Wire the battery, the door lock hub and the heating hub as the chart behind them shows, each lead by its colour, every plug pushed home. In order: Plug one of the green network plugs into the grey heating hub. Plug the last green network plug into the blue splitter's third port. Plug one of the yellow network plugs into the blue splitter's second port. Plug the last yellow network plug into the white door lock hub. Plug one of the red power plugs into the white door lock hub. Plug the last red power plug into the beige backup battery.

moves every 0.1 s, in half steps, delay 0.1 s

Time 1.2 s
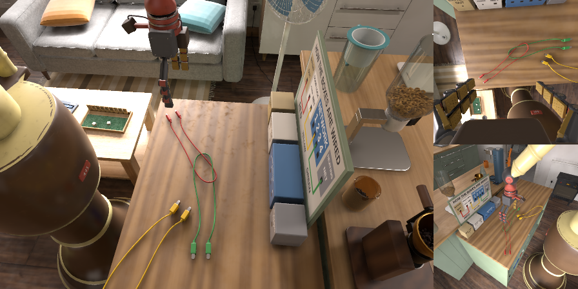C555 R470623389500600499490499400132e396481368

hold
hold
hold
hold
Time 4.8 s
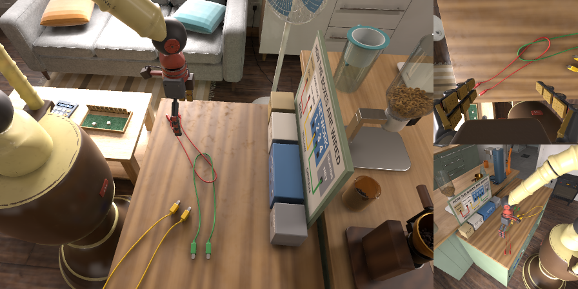C555 R471660390500600499490499401132e397519370

R509506444497526496500
R516510421495536493468
R521512399493546492500
R524514387491554491461
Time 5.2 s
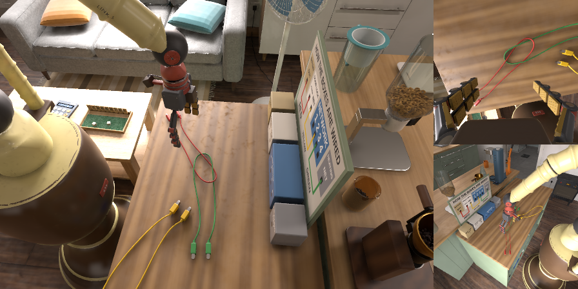C555 R474663376503600496466497406115e399519366

R525516381492556489500
R525516381491556487462
R526516379492556485500
R526516379492556485464
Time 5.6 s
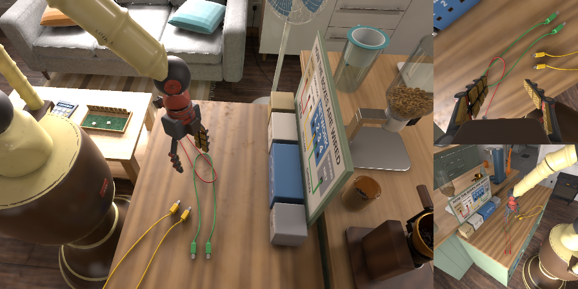C555 R480666352508599489432498427078e402521359

R523518380494556486500
R525516381495556484468
R525516381494556481500
R523518384494554481478
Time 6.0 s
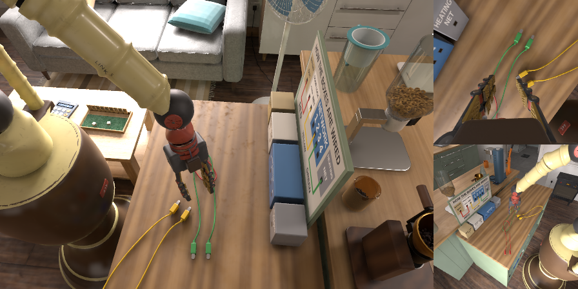C555 R485671327513598483409505459042e407525350

R522520395495550482500
R521524408496542485495
R516526427497534488500
R509526446498524490500
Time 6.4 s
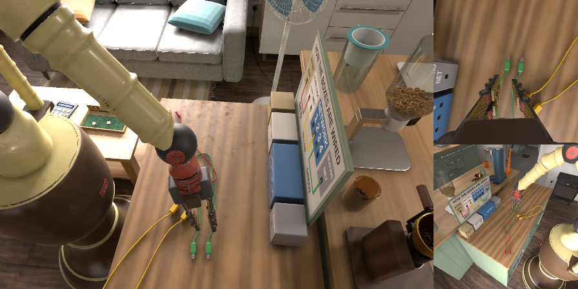C555 R490676308516596477402514489028e412531343

R505518467497516492500
R503510481498510495500
R500502491
hold
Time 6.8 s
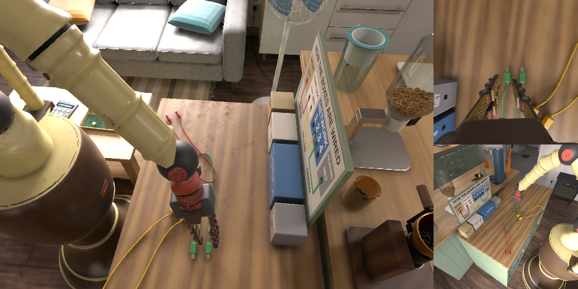C555 R491679303517595475402517497028e413533341

hold
hold
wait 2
R497494501
hold
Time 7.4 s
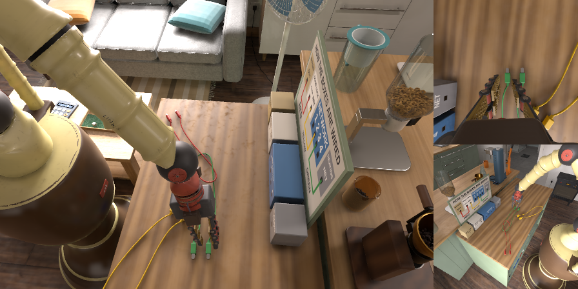C555 R491679303518595475402517497028e413533341

R497494501
hold
hold
R499500502500508500500
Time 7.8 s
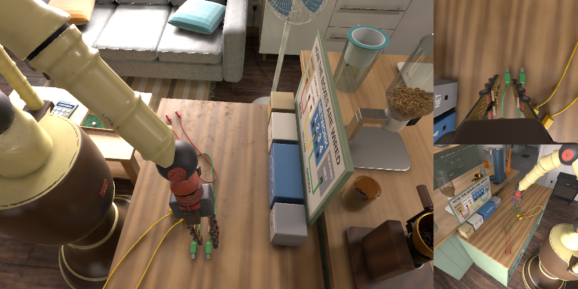C555 R491679303518595475402517497028e413533341

R499504502500520500500
R502506501500528500503
R502506501500532500500
R502506501500526500500
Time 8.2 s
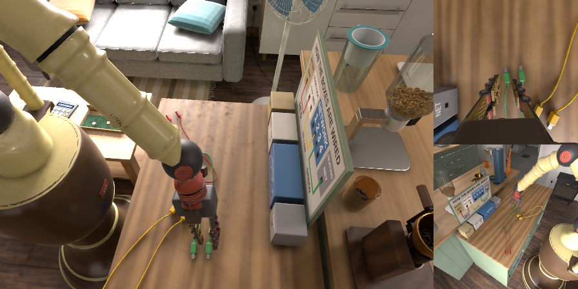C555 R491680303513595472402517514028e415535342

R497508501500516500500
R497508501498506499495
R497508501
R498508499
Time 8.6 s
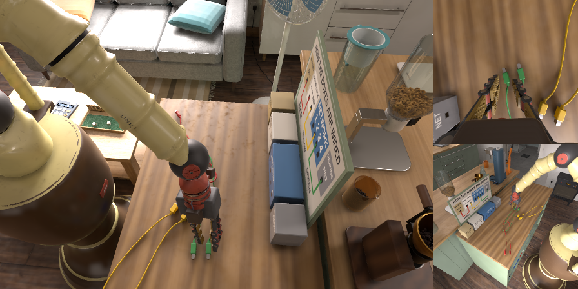C555 R491682304511595471404518521031e417537342

R498510499500500500505
R498510499
R498510499
R497508501
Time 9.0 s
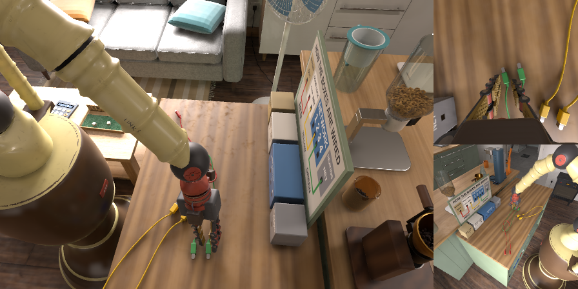C555 R491685303511595471404517521026e418539341

R497508501
R497508501
R497496501
R498496499
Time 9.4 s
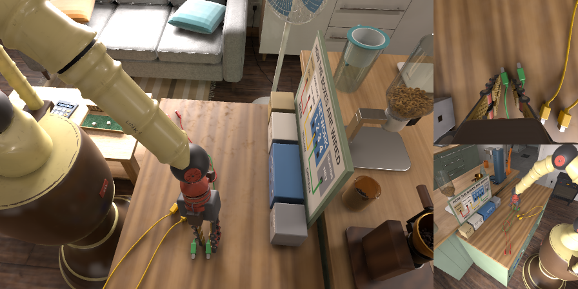C555 R491686304511595471404517521026e419540341

hold
R498498499
hold
hold
R498498499500500500474
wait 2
R498498499501500498500
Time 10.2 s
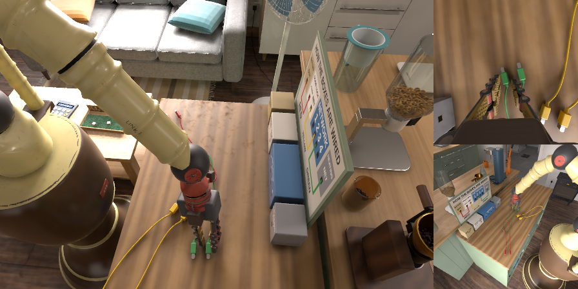C555 R491686304511595471404517521026e419539341

hold
hold
hold
hold
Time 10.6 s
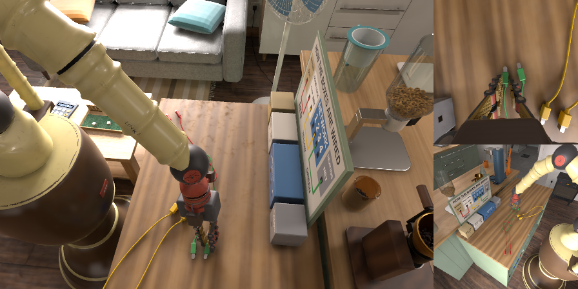C555 R491686303511595471404518521014e419539341

hold
hold
hold
hold
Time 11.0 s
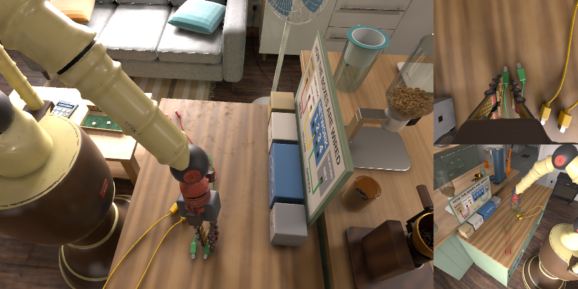C555 R491686303511595471404518521013e419539341

R499488502497498501500
R499480502496494503500
R498468504492488503500
R493462505487482505500
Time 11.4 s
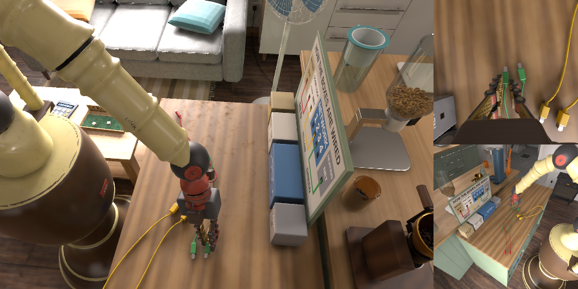C555 R491683304511594469403517516013e417538343

R488460512480472508500
R481466515476464513500
R473478518470460516500
R468488520466458519500
